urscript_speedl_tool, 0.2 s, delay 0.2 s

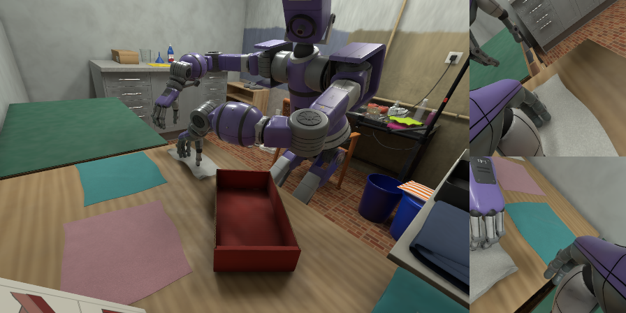R -246 313 853, 0 100 1, -45 1 -89, 57, tips 15 11 125, 21 83 125, 4 83 126, -13 83 122. L -125 390 711, 0 100 0, 63 0 -77, 61, tips 15 -9 125, 21 -85 125, 4 -84 125, -13 -85 122. Base. Camera 406, 4 46 89, 100 -8 0

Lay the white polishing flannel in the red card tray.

speedl(in_tool([0.000, 0.000, 0.000, 0.00, 0.00, 0.00]), a=5) # right
rq_move(105) # right
set_thumb([0.000, 0.000, 0.000]) # right
set_index([0.000, 0.000, 0.000]) # right
set_middle([0.000, 0.000, 0.000]) # right
set_ring([0.000, 0.000, 0.000]) # right
speedl(in_tool([0.000, 0.000, 0.000, 0.00, 0.00, 0.00]), a=5) # left
rq_move(131) # left
set_thumb([0.000, -0.007, 0.000]) # left
set_index([0.000, 0.020, 0.000]) # left
set_middle([0.000, 0.017, 0.000]) # left
set_ring([0.000, 0.020, 0.000]) # left
set_base([0.000, 0.000, 0.00])
